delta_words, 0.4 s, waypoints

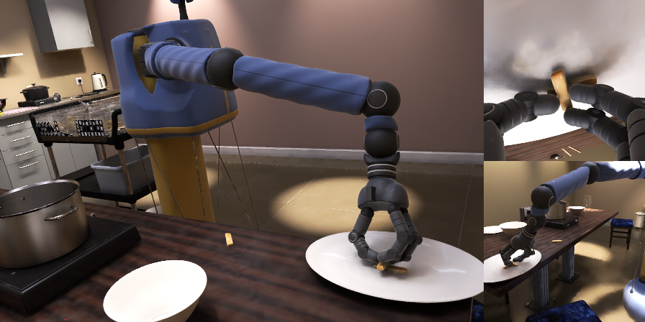R 231 475 719, -20 82 -53, 67 -28 -69, 6, tips 0 -17 159, 15 14 160, -15 10 159. Camera 1251, -4 29 96, 99 14 0

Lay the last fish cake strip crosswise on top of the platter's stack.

R up 1 open 24t500490500i500512500m500515501
